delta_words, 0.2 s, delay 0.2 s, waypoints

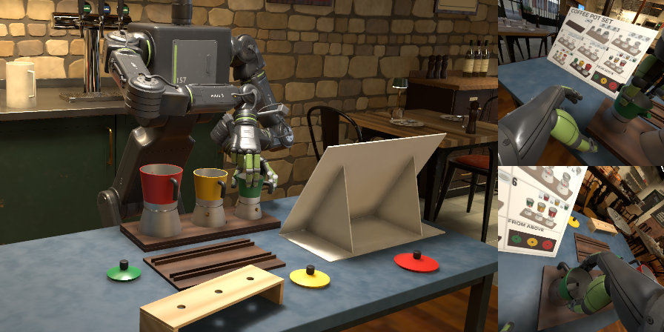R 30 446 1558, 1 100 -1, 7 -1 -100, 60, tips 14 8 125, 24 83 125, 7 83 125, -10 42 56, -22 42 51. L 40 501 1675, -5 63 -77, -100 0 7, 90, tips 15 6 124, 24 -99 125, 6 -99 125, -10 -40 66, -21 -39 59. Base. Camera 567, 2 26 97, 100 -6 0

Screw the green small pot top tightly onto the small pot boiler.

R down 1 near 1 cw 3 tipleft 1 close 14t504532495i498483498m499485497r500500501l500500500 L left 2 down 2 near 2 tipaway 0 close 1m500500500r500500500l500500500 B500500500
